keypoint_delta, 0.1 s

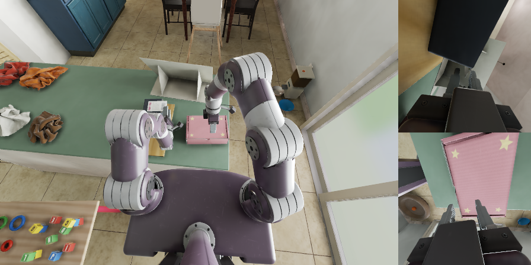R 70 700 407, 5 99 -15, -2 15 99, 50. L -192 756 553, -9 1 100, -22 -98 -1, 24. Base. Head 3 62. Camera 842, 0 88 47, 100 0 0

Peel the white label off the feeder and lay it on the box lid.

R500500500 L498501505499500500499500500 B500500500
